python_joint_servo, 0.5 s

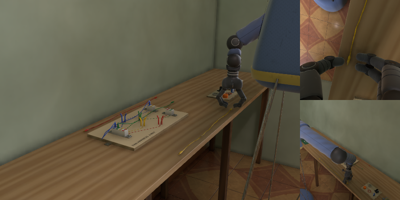R joints 49 83 -87 108 -54 -15 99, 460 -621 23, -1 1 -100, 98 19 0, 28, tips 0 -26 158, 15 24 160, -15 25 160. Torso joints 899. Base. Camera -66 1033 604, 52 -80 -31, -84 -54 0
arm.servo_j([0.847, 1.440, -1.522, 1.877, -0.948, -0.270, 1.723])
arm.gripper.move(0.028)
arm.move_thumb(0.000, -0.026, 0.158)
arm.move_index(0.015, 0.024, 0.160)
arm.move_middle(-0.015, 0.025, 0.160)
torso.move(0.899)
base.move(0.000, 0.000, 0.000)

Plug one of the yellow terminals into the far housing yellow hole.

arm.servo_j([0.815, 1.411, -1.533, 1.838, -0.899, -0.278, 1.701])
arm.move_index(0.015, 0.025, 0.160)
